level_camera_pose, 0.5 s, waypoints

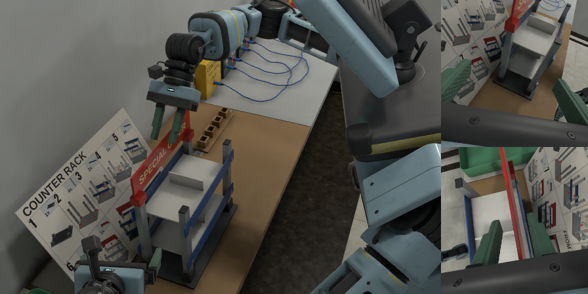R -135 673 886, -25 76 -60, -92 0 38, 35. L -183 722 588, 7 40 91, 100 1 -8, 110. Base. Camera 986, 0 62 78, 100 1 0
R466668472475576440408500538035 L454681397507540591600501492110 B500500500

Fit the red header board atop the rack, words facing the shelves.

R472655486476576440408500538035
